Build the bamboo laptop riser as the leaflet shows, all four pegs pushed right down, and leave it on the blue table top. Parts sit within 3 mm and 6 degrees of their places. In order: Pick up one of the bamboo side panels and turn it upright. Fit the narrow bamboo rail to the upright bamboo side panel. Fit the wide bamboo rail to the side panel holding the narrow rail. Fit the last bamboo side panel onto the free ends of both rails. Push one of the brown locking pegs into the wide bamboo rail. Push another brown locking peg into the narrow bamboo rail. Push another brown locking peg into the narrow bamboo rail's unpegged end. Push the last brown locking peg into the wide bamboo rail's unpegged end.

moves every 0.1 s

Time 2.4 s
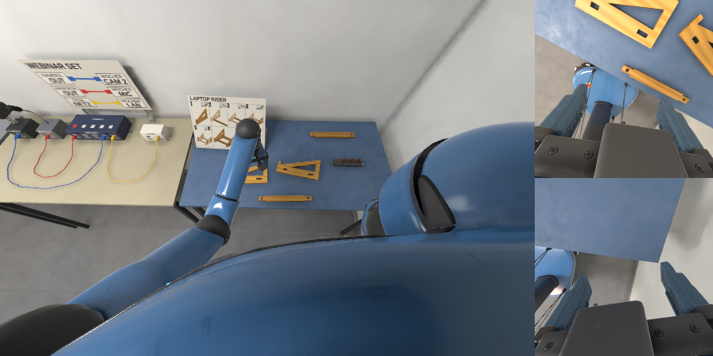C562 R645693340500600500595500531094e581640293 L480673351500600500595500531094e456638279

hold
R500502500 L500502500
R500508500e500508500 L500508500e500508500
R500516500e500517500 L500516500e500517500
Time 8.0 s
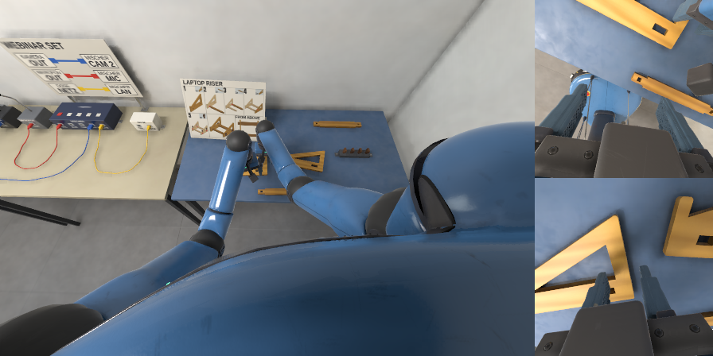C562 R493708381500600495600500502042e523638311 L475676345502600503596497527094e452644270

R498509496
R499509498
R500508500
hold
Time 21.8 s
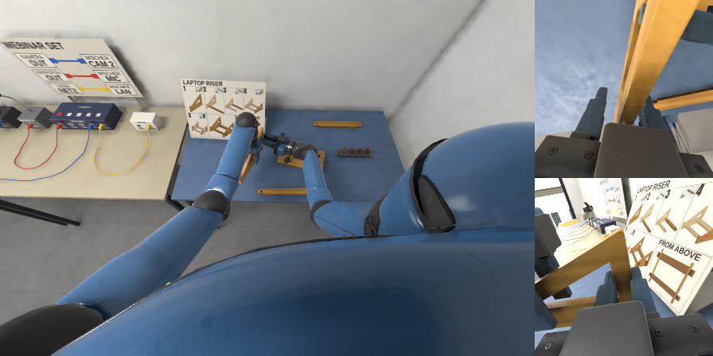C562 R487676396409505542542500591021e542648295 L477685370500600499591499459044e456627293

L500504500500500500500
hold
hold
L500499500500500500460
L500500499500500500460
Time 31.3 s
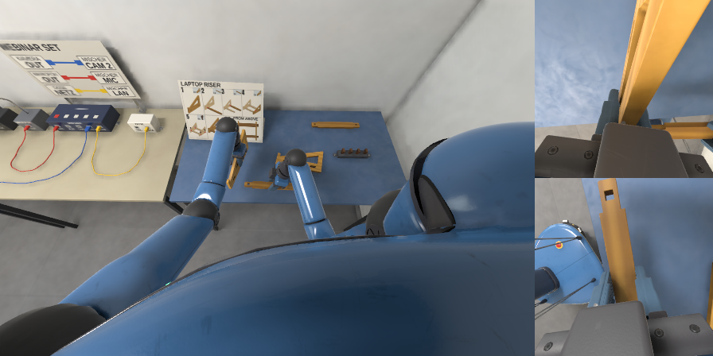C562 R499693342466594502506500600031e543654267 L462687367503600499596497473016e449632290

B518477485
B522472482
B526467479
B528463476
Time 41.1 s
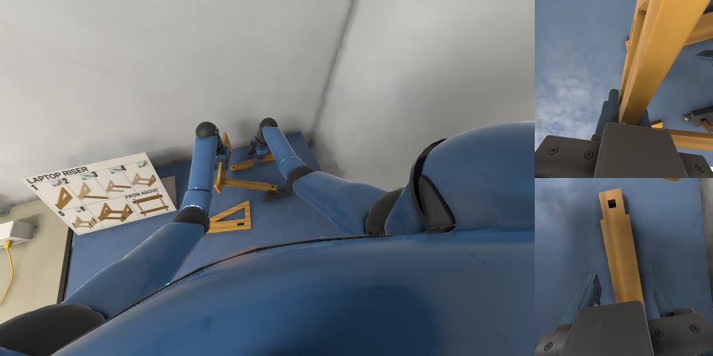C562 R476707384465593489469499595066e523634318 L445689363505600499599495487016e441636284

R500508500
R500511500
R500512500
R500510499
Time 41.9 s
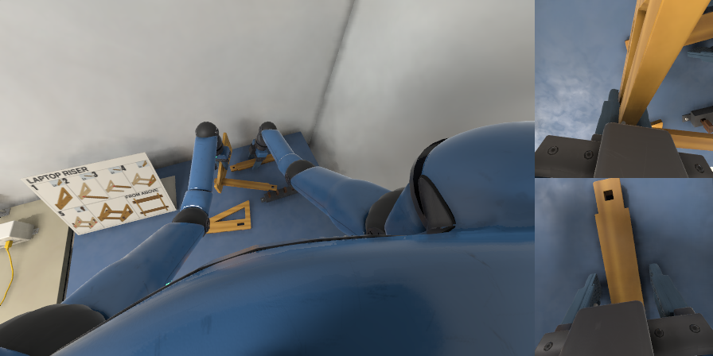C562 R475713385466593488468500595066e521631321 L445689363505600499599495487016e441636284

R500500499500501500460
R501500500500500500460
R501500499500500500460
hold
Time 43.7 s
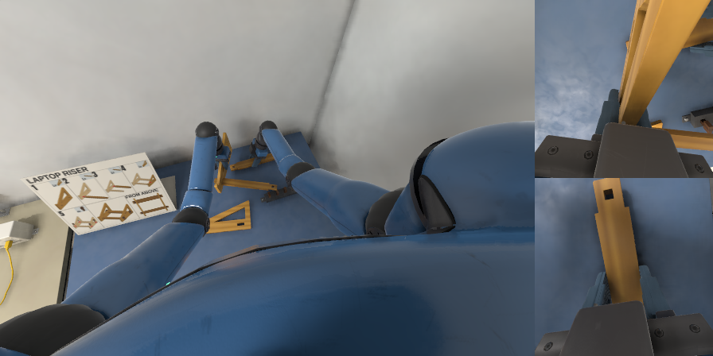C562 R476711384466593488469500595041e522632320 L445689363505600499599495488016e441636284

R509477501500503499500 L501500501501496500500
R518474503500508497500 L504504503501493500500
R524474505501512497500 L507508505500490501500
R521477506500512498500 L509511504500489500500
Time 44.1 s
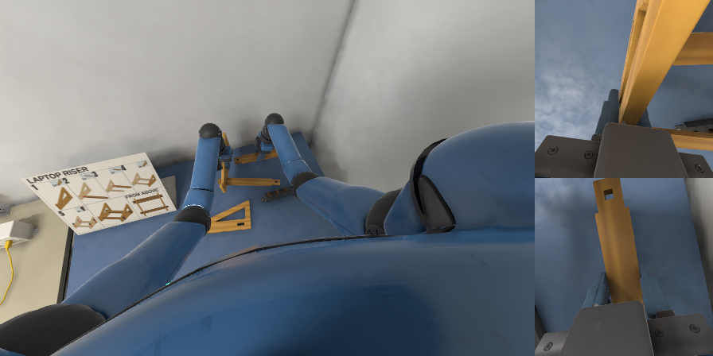C562 R483701386467594493480500598041e526637314 L447691365504600500600496498016e442636285

R512482506500511498500 L510511502500491499500
R500489504500508499500 L507507501499494499500
R490495500500504500500 L503503500
R488497499 L501500500500499500500
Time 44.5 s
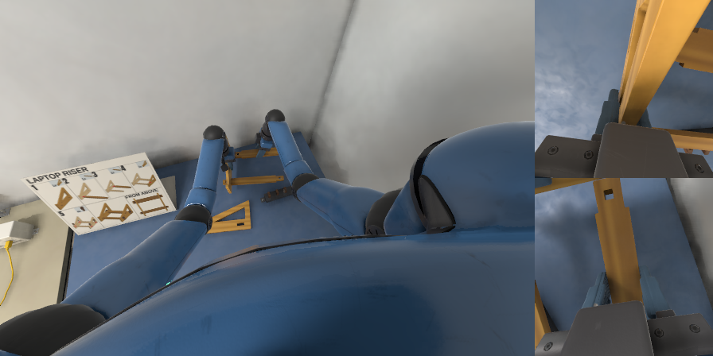C562 R484696388468595497492500600041e526638313 L449695366505600500600495508016e442635285

R491499499
R495499499
hold
hold
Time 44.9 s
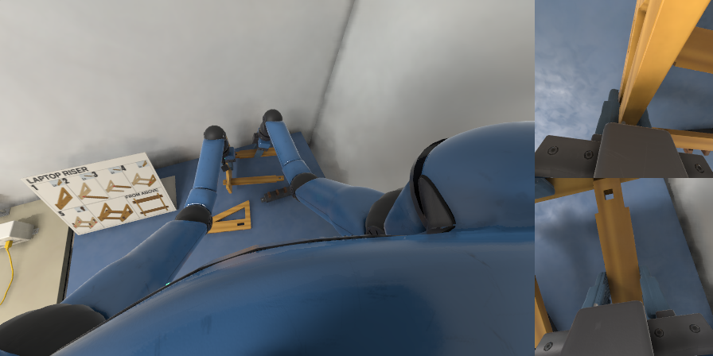C562 R481695387468595497492500600041e525637313 L450695366504600500600496509016e443635285

hold
R498500499
R496500499
R495499499
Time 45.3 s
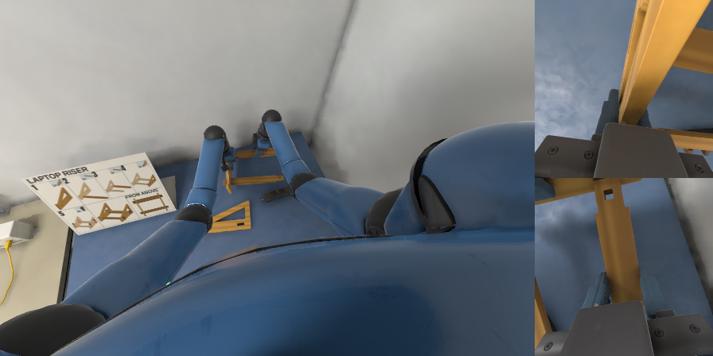C562 R480696387468595497492500600041e525637313 L450695366504600500600496509016e443635285

R495499499
R495499500
R496499500
hold
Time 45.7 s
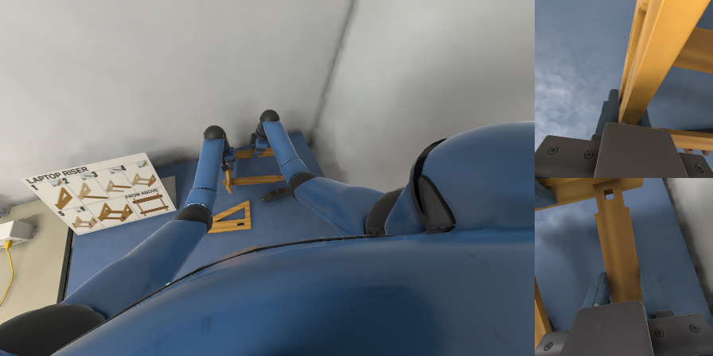C562 R478696387468595497492500600041e524637314 L450695366504600500600496509016e443635285

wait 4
R500499499
hold
hold
hold
R497500499
R492500499
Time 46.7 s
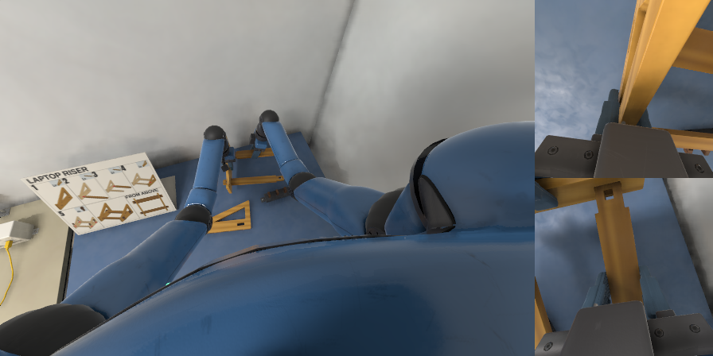C562 R477696387468595497492500600041e524637314 L450695366504600500600496509016e443635285

R489500499
R488501499500500501500
R489501498500500502500
R491501499
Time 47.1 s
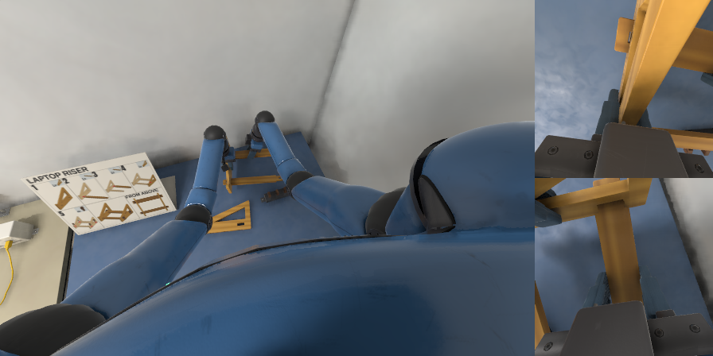C562 R472696387466594497492500600041e522636314 L450695366504600500600496509016e443635285

R494501499500500501500
R496500499
R498500499501500501500
hold
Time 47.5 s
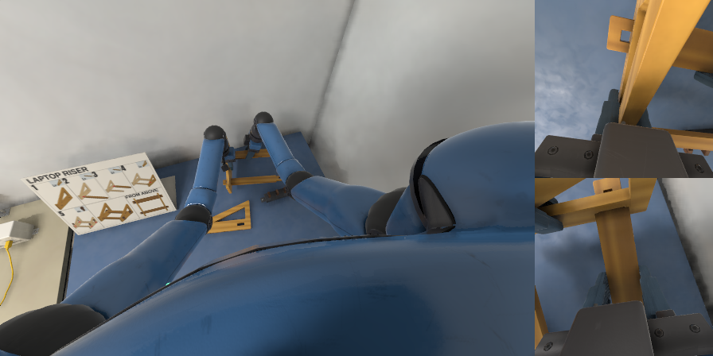C562 R471697386465594497492500600041e521636314 L450695366504600500600496509016e443635285

R500499500500500500500
R500499500
hold
R500500499500500500525
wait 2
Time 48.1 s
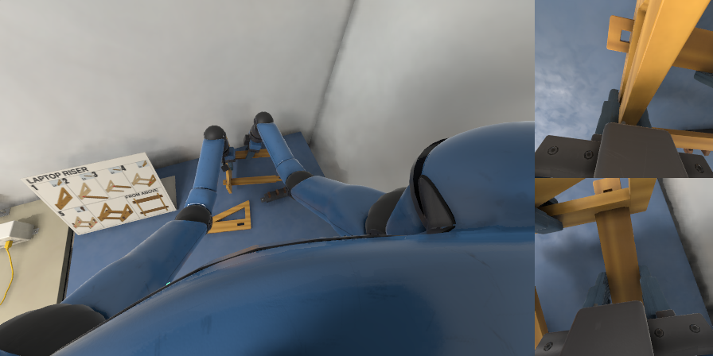C562 R471697386465594497491500600041e521636314 L450695365504600500600496509016e443635285

hold
hold
hold
R500499500
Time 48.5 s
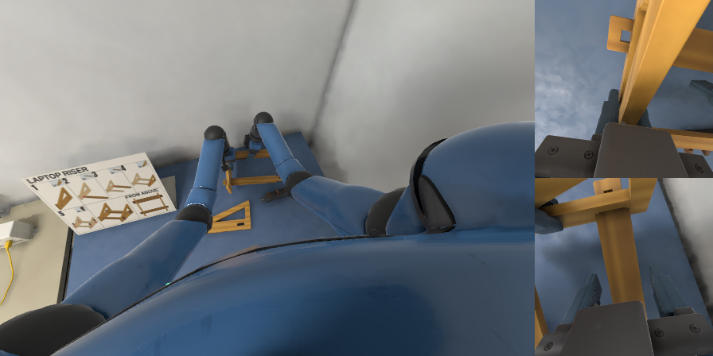C562 R471697386465594497491500600066e521636314 L450695366504600500600496509016e443635286

R500495500
R501489499
R501482496500502500500
R501478493499504499500
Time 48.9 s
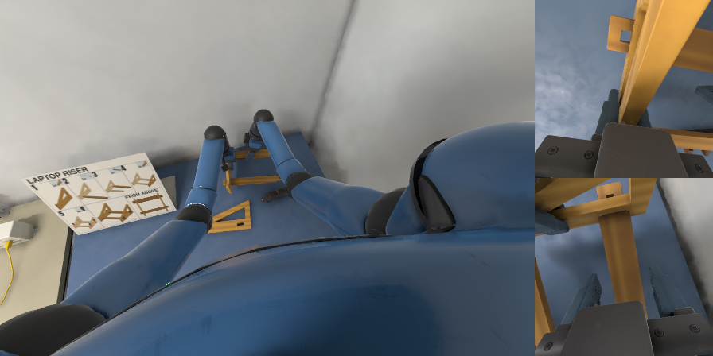C562 R471693386465594497492500600066e522637313 L450695365504600500600496509016e443635285

R502478486497508497500
R503481479496513496476
R503488473495515496500
R504494471495517495500
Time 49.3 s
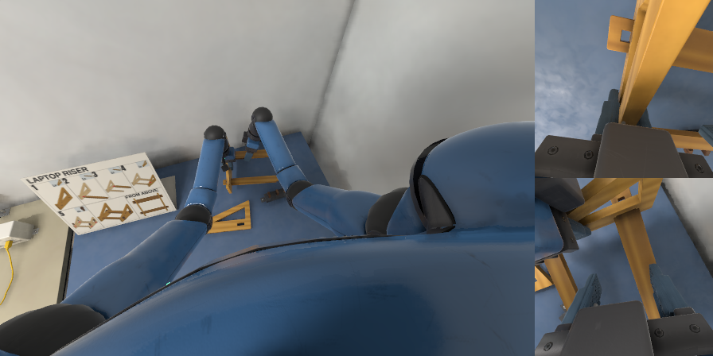C562 R472685379469595499507504600066e523641306 L450695366504600500600496509016e443635286

R505497470495518495500
R504499469495517495500
R504500469495517495500
R503501470495517495500
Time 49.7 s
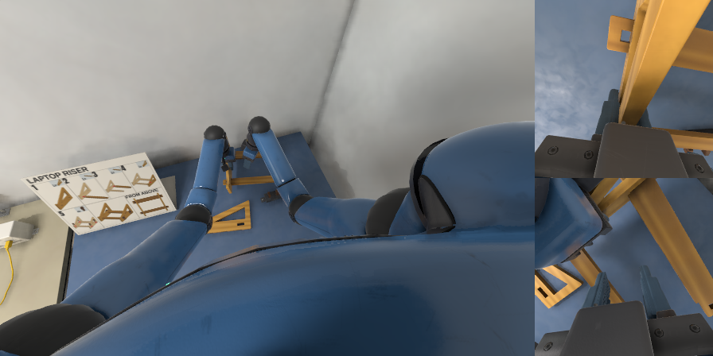C562 R474684364477597499538510592042e524646296 L450695366504600500600496509016e443635286

R503502469495517495500
R503503469495517494500
R502504469495517494500
R502505470495517495500
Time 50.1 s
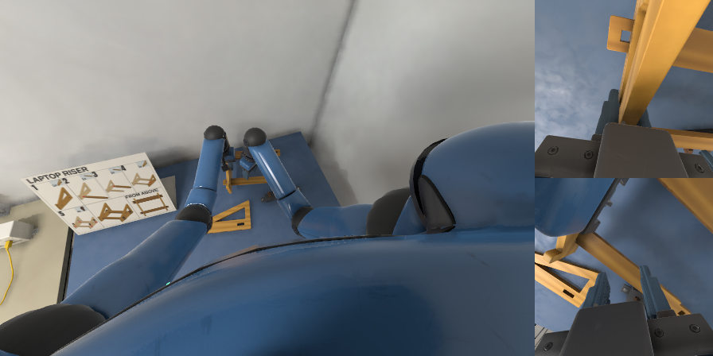C562 R475685351485599497562512578042e526649288 L450695366504600500600496509016e443635286

R501507470495517495500
R500508470495517494500
R500510471494517494500
R499512472494517494500
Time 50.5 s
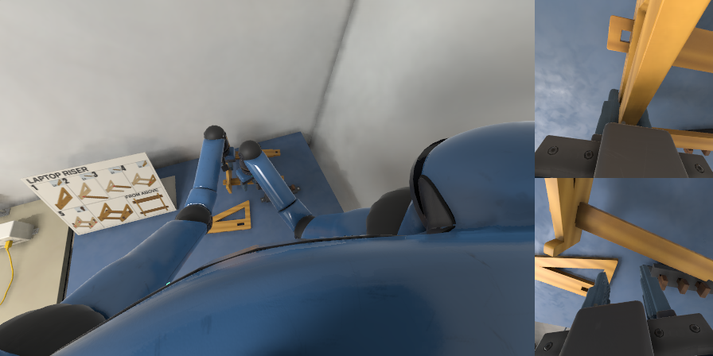C562 R475689337492599493581511558042e528651282 L450695366504600500600496509016e443635286

R498514472495517494500
R497514472495517494500
R496516473494517494500
R496519473494517494500
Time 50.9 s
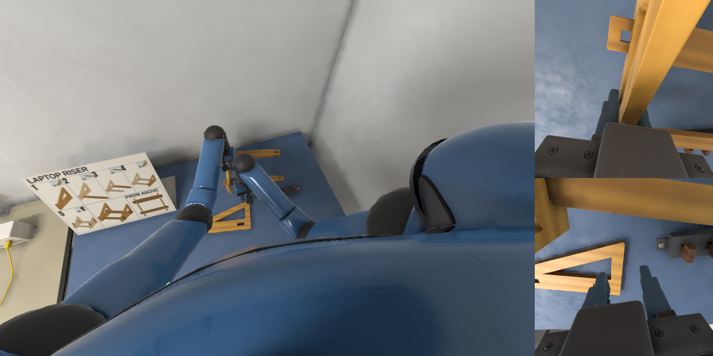C562 R474696325499599486594506534042e529652277 L450695366504600500600496509016e443635286

R496522475495516495500
R497524478496514495500
R498520485497509497500
R498514492498505499500
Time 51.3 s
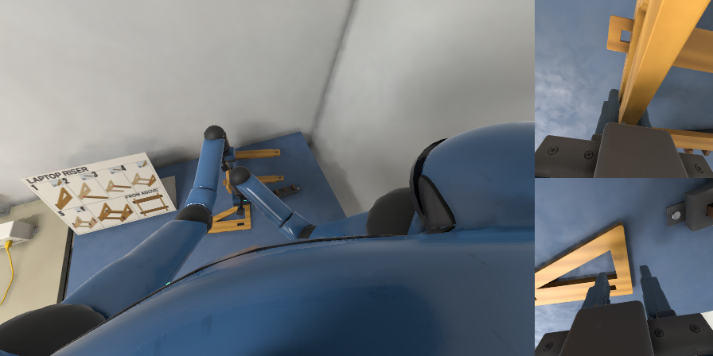C562 R473705316503598479599500514042e530652275 L450695366504600500600496509016e443635286

R499507496
R500502499500501500500
hold
R500499500
hold
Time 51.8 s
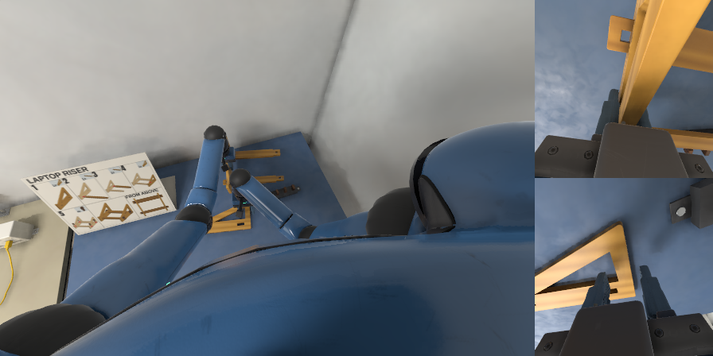C562 R472708315503598478599500511042e530652274 L450695366504600500600496509016e443635286

R500503500
R500508500
R500511500501500500500
R500512500
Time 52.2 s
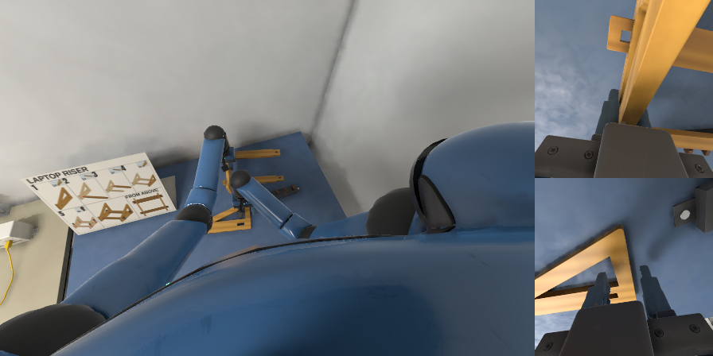C562 R472710315503598479599500511042e530652274 L450695366504600500600496509016e443635286

R500510499
R500507499
R500503500
hold
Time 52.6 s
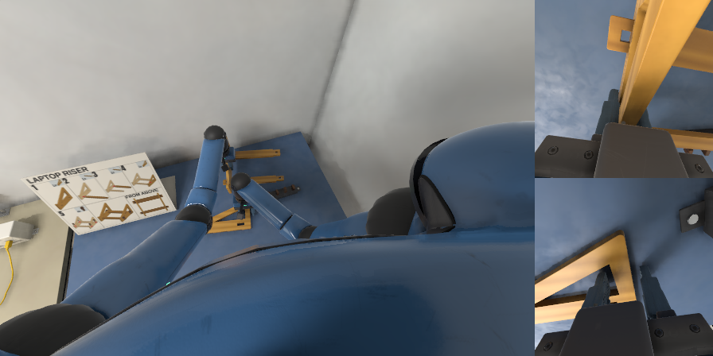C562 R472714315503598479599500511042e530652274 L450695366504600500600496509016e443635286

hold
R500500500500500500460
R500500499500500500460
R500499499500500500460
hold
R500500500500500500463
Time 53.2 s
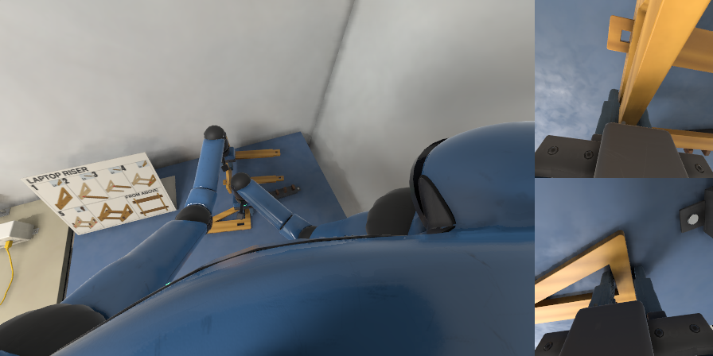C562 R472714315503598479599500511029e530652274 L450695366504600500600496509016e443635286

hold
hold
hold
R500496500
R500490500 L500499500
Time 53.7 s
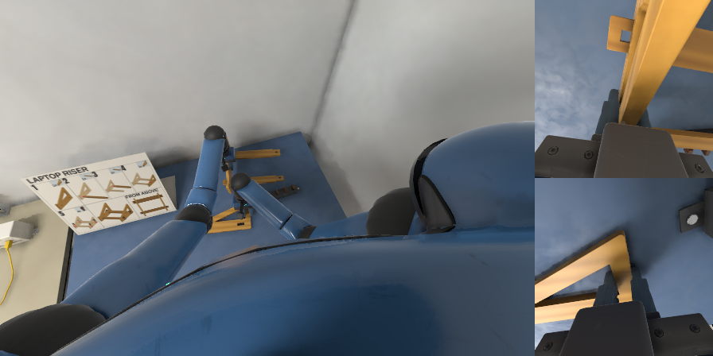C562 R472713315503598479599499511021e530652274 L450695366504600500600496509016e443635286

R501481501501499501500
R502475502502498503500 L498498499
R504473507503496506500 L495497499501501500500
R507474511505494508500 L493497498501502501500
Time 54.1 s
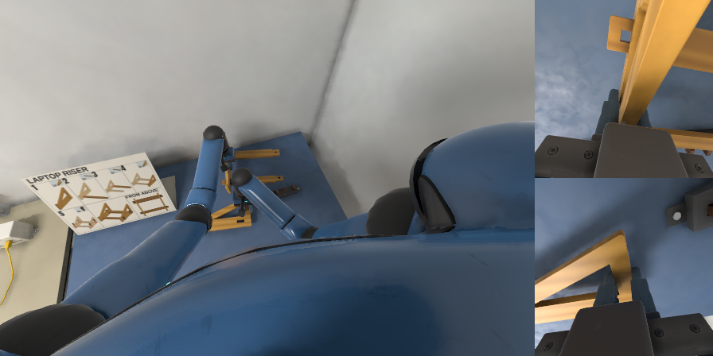C562 R473705316500598482599502514021e532653273 L449695365504600500600496508016e442635285

R509479515508492510500 L490497498501502501500
R510483518509491512500 L488497498501502501500
R511485518509490513500 L488496498501502502500
R511486517510490513500 L488496498
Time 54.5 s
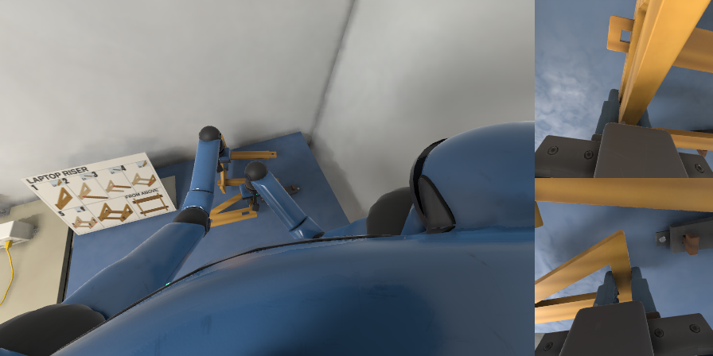C562 R477696324486599492595516527021e538654268 L444694365502600501600498505016e441637284

R511486518511491513500 L487496498501502501500
R511487518511491513500 L487496498501502501500
R512487517511491512500 L487495499501502501500
R512488517511491512500 L487495499500502501500
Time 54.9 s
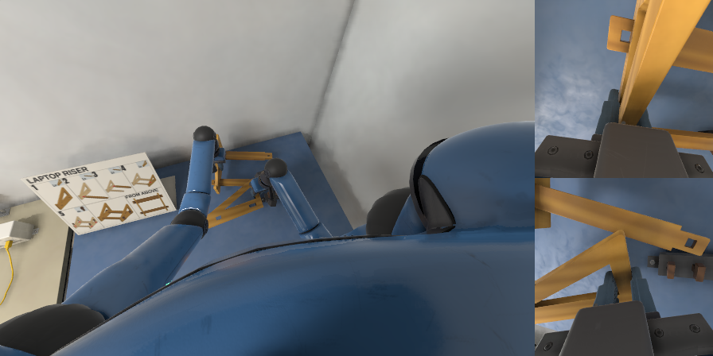C562 R483690333464593506583529547021e543654262 L438693364499600503600501502016e439637283

R511488518511491512500 L487495498500502501500
R511488517512492511500 L487495498501502500500
R511488517513492511500 L487495497501503500500
R511489516512492512500 L488494496500503500500
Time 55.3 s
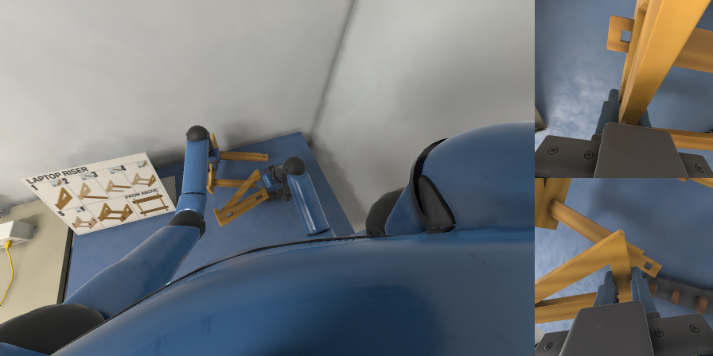C562 R487685339449585515572532561021e544654257 L432691363498600503600502498016e437638281

R510490517512492512500 L489493495500503500500
R510491517513492511500 L489493496500504499500
R510491516513493511500 L490494495499504499500
R509491515513494511500 L490493495499504498500
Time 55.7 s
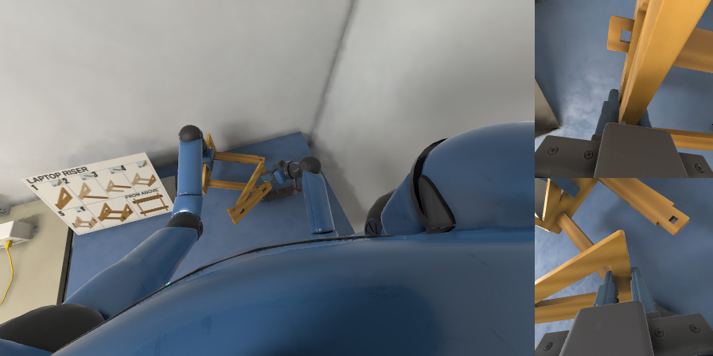C562 R492680348431569524556530577021e543653256 L427689361498600503600502492016e435639281

R509492515514494511500 L490493494499504498500
R508492515514493511500 L491493494499504498500
R507492515514494511500 L492493494499504498500
R507492515514495511500 L492493494499504498500
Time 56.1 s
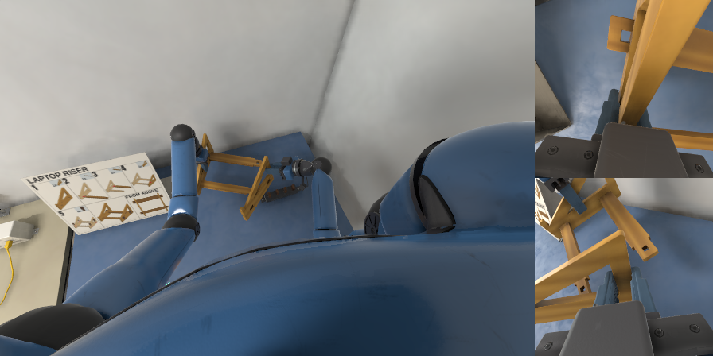C562 R496677355418550529543520588021e542654258 L422686359501600501599499485016e433639280

R505492514514494511500 L492493494499504498500
R503492514514494510500 L492493494499505498500
R500493514513495510500 L493494494499504498500
R495494512511496509500 L494493495499503498500
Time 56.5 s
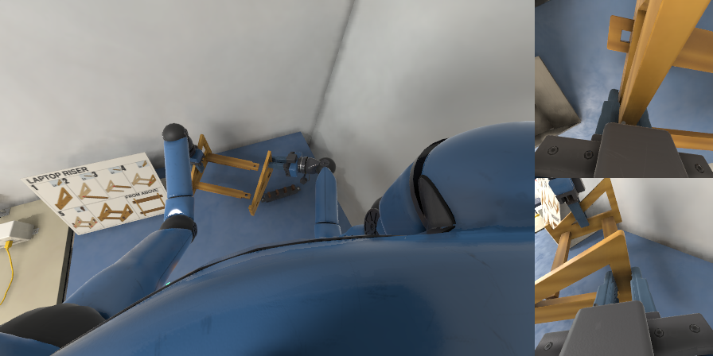C562 R497674362409529530533506594021e542654264 L419684356503600499598497478016e431639279

R489495510507497506500 L496494496499502498500
R485497507504498504500 L497496498500502498500
R486498504
R491499502 L500499499
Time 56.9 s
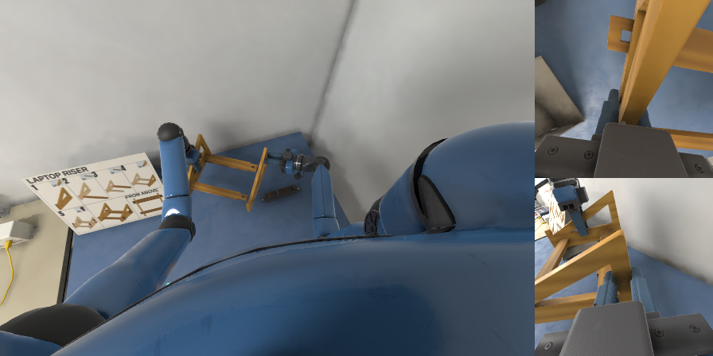C562 R491673365407521529530500595021e542654268 L417682355505600499597495476016e430639279

hold
R499499500
R500499499
hold
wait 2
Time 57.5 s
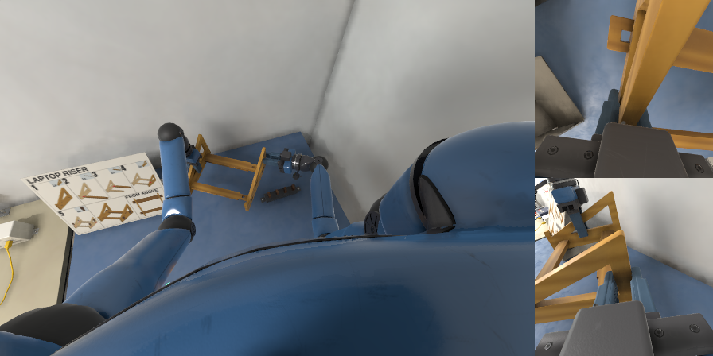C562 R490673366407521529530500595021e542654269 L418682355505600499597495476016e430639279

R498500500
R496501500
R496501500
R496500500
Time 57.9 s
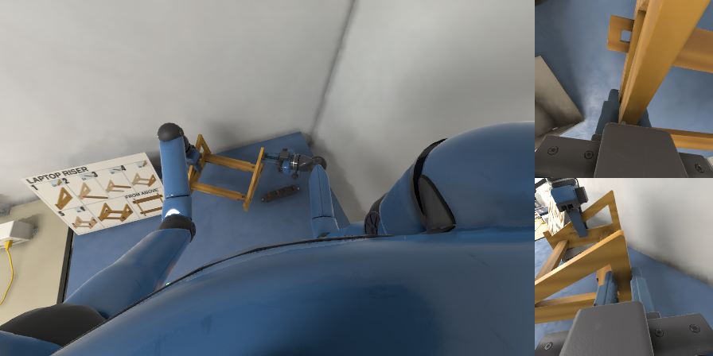C562 R489673366407521529530500595021e542654269 L418682355505600499597495476016e430639279

R496499501
R496499501
hold
L501498499500500499500
hold
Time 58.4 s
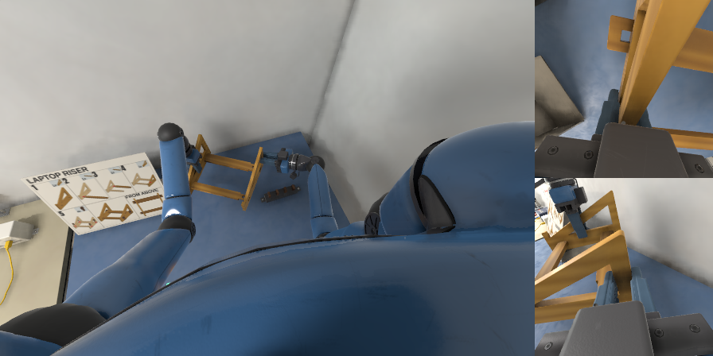C562 R487673366407521529530500595021e542654269 L418682355505600499597495476016e430639279

hold
R500499499501500501500
R500498498
R499498499501500500500 L500499500
R498498500501499500500
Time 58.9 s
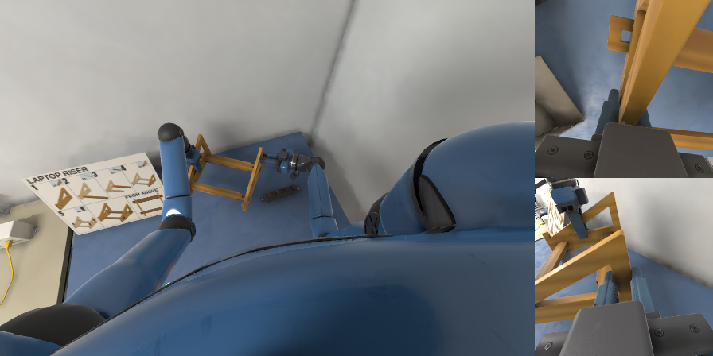C562 R487673366407520530530499595021e542654269 L418682355505600499597495476016e430639279

R496498500501498500500
R496499500500498500500
R497500501500498500500
R497500501500498501500
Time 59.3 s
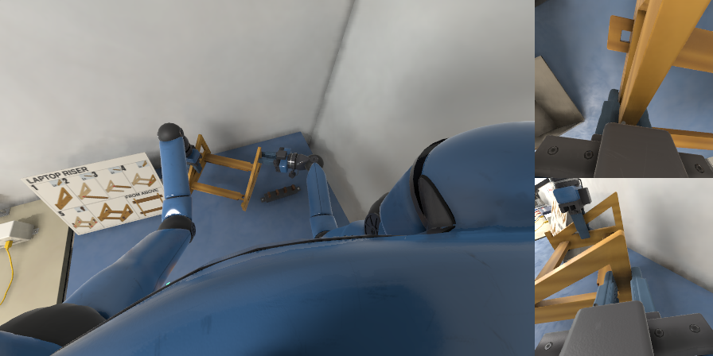C562 R486673366406520527527498596021e542654271 L418682355505600499597495476016e430639279

hold
R500499499500500500500
hold
hold
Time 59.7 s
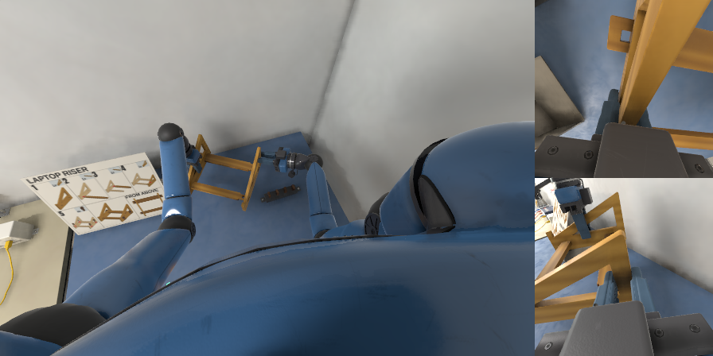C562 R485673366406520526526498597021e542654271 L418683355505600499597495476016e430639279

R496499501
R492499502
R489500503
R488500503
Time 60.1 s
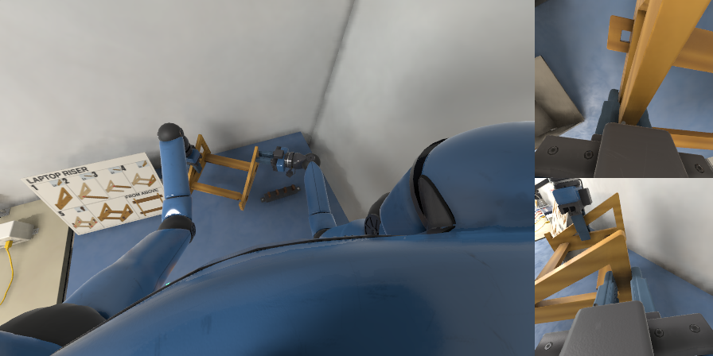C562 R482673367405520526526498597021e542653273 L417682355505600499597495476016e430639279

R489500503 L500498499499500498500
R491500502
R494500501 L501498499
R497499500500500500500 L501498499500500498500
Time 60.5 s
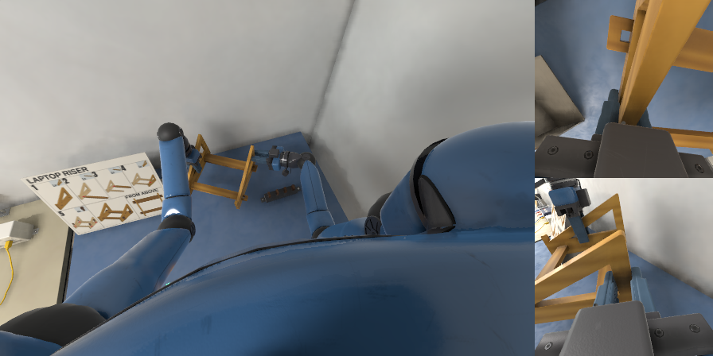C562 R478673368405520525526499597021e541653274 L417682355505600498597495476016e430639279

R498499500
hold
hold
hold
R500499500500501500521
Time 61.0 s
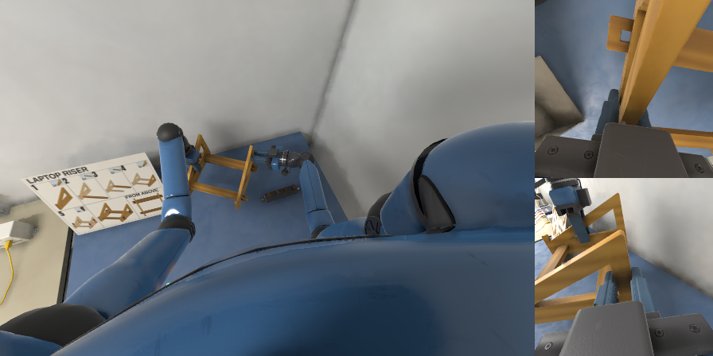C562 R477673368405520525525499597021e541653275 L417682355505600499597494475016e430639279

hold
hold
hold
hold
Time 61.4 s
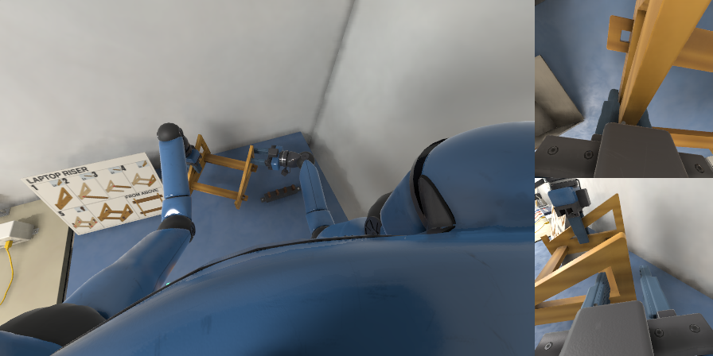C562 R477673369405520525526499597042e541653275 L417682355505600498597494476016e430639279

L501498500
R503500499
R507500498
R513499496
R520499494
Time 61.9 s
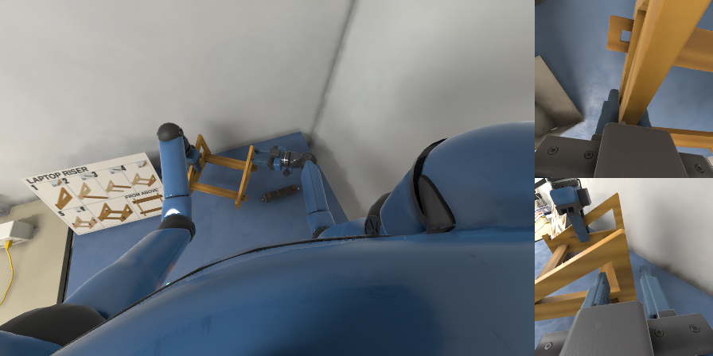C562 R480673368405520525526499597042e542653273 L418683355505600498597494476016e430639279

R522500494 L502499500500498498500
R520500495 L504502500500495498500
R514499496 L507506501500491499500
R507500498 L511509503500487499500
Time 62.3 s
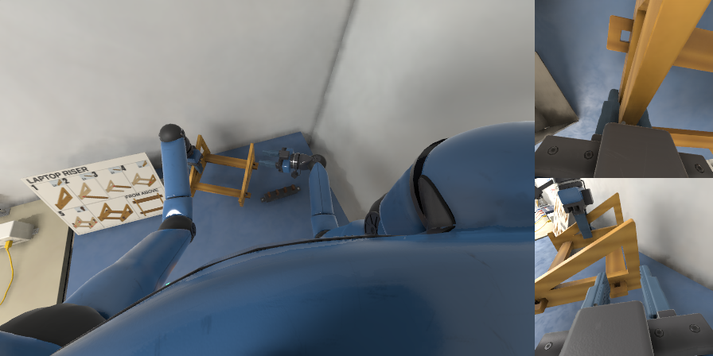C562 R489673366405520526526499597042e542654271 L419684356505600499599495484016e431639279

R503500499 L514511504500484498500
L516512504500483498500
L520512503500482498500
L523512502500482497500
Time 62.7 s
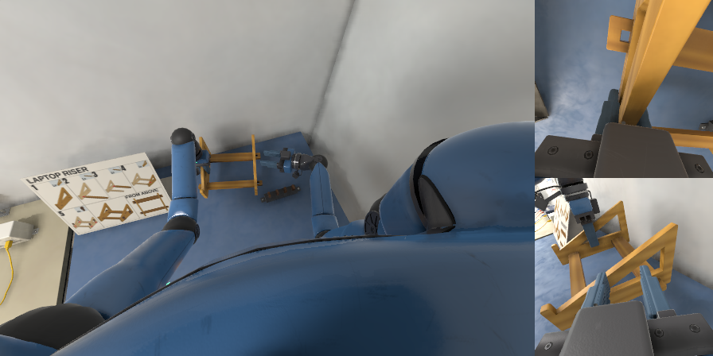C562 R490673366405520525526499597042e543654271 L426690357505600500599495511016e433640278

L524515501500485496500
L523519499501488496500
L517521499501492497500
L509520499500496498500
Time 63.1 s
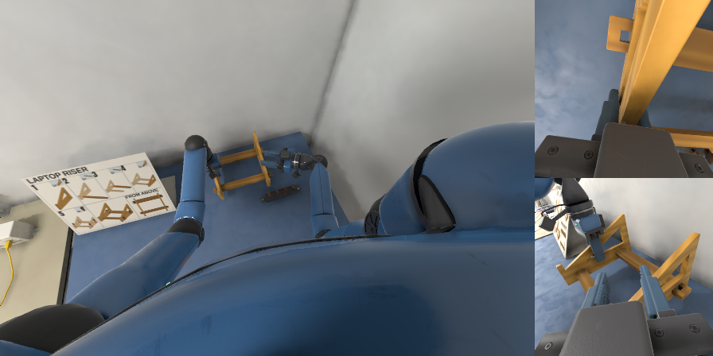C562 R490673366405520525526499597042e542654271 L435699358508600501595492531016e436641277

L504516499500499499500
L501512499501500500500
L500507500501500501500
L501503500500500501500
